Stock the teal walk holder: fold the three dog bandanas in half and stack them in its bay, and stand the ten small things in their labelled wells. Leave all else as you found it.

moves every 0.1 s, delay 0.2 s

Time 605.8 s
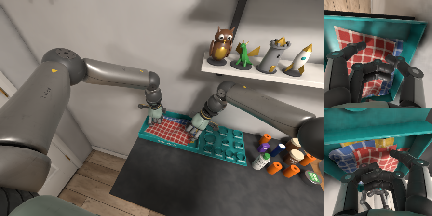C545 R540655359462592505472494404000t500492637i523533646m500480606r477479607e596569289 L497656381507598520530479593000t500525639i523467647m500520610r477520610e437549332

R501500498 L500499499
hold
hold
hold
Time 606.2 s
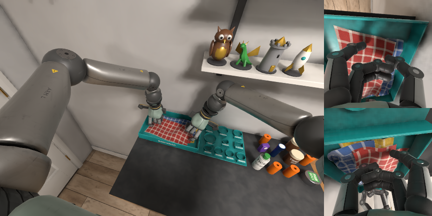C545 R540655359462592504472492404000t500492637i523533646m500480606r477479607e595569290 L498656381507598520530479593000t500523637i523467647m500520610r477520610e437549332

L500501499
L500502499
L501502499
L501502499
L500502498
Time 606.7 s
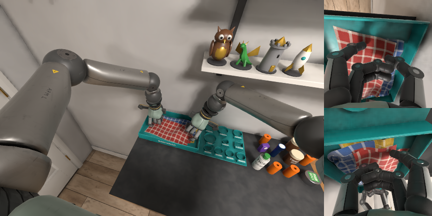C545 R540655359462592504472492404000t500492637i523533646m500480606r477479607e595569290 L497657381507598519530479593000t500522637i523467647m500520610r477520610e437550332

L500502498501500501500
L500502499
L500499499500500500500
hold
